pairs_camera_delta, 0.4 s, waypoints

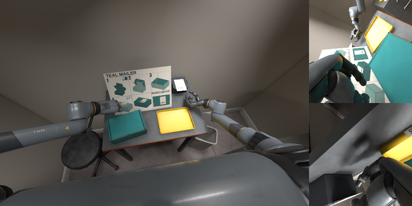R 249 -63 861, -44 -78 44, -68 61 41, 12, tips 17 26 123, 25 66 124, 6 44 75, -13 40 67. L -224 43 684, -5 14 99, -95 29 -9, 6, tips 17 -30 123, 25 -62 125, 6 -44 75, -13 -40 67. Base. Head -9 57. Camera 1616, 0 -54 -84

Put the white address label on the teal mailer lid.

R: position x=-17 y=-31 z=+18 thumb thumb_x=+0 thumb_y=+0 thumb_z=+0 index index_x=+0 index_y=+0 index_z=+0 middle middle_x=+0 middle_y=+0 middle_z=-1 ring ring_x=+0 ring_y=+0 ring_z=+0 | L: position x=-1 y=+0 z=+0 grip=+1 thumb thumb_x=+0 thumb_y=+1 thumb_z=+1 index index_x=+0 index_y=-1 index_z=+1 middle middle_x=+0 middle_y=+0 middle_z=+0 ring ring_x=+0 ring_y=+0 ring_z=+0 | base forward=+0 left=+0 turn_left=+0.0 | head pan=+0.1 tilt=-0.1
